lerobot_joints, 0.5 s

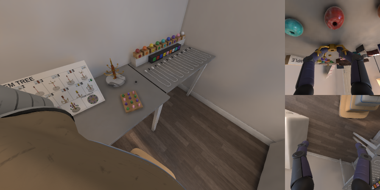R joints -22 139 31 113 -68 39 55, 339 -376 302, 0 0 -100, 0 100 0, 126, tips 0 -74 146, 0 74 147. L joints 114 115 107 63 17 -13 152, -439 647 16, -57 30 -77, -47 -88 0, 21, tips 0 19 147, 0 -19 147. Torso joints 480. Base. Head 32 50. Camera 84 41 585, 54 34 -77, 53 -85 0
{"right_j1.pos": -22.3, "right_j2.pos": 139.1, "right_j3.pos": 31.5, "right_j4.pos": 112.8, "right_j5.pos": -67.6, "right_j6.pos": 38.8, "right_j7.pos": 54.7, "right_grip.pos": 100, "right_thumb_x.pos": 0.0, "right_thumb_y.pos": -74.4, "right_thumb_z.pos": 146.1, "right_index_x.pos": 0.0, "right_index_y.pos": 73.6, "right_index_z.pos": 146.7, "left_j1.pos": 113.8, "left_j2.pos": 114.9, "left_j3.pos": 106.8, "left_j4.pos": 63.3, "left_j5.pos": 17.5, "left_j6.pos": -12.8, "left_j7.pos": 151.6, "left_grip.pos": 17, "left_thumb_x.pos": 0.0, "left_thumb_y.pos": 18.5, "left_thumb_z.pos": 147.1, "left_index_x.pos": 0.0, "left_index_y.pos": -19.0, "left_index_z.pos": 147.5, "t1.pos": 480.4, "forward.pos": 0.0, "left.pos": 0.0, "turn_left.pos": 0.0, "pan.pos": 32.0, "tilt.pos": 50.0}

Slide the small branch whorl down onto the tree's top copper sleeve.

{"right_j1.pos": -22.3, "right_j2.pos": 139.1, "right_j3.pos": 31.5, "right_j4.pos": 112.8, "right_j5.pos": -67.6, "right_j6.pos": 38.8, "right_j7.pos": 54.7, "right_grip.pos": 100, "right_thumb_x.pos": 0.0, "right_thumb_y.pos": -74.4, "right_thumb_z.pos": 146.1, "right_index_x.pos": 0.0, "right_index_y.pos": 73.6, "right_index_z.pos": 146.8, "left_j1.pos": 113.9, "left_j2.pos": 115.1, "left_j3.pos": 106.9, "left_j4.pos": 62.9, "left_j5.pos": 17.6, "left_j6.pos": -12.7, "left_j7.pos": 151.7, "left_grip.pos": 2, "left_thumb_x.pos": 0.0, "left_thumb_y.pos": -1.8, "left_thumb_z.pos": 137.3, "left_index_x.pos": 0.0, "left_index_y.pos": 10.2, "left_index_z.pos": 132.7, "t1.pos": 480.4, "forward.pos": 0.2, "left.pos": -0.1, "turn_left.pos": 0.0, "pan.pos": 31.9, "tilt.pos": 50.0}
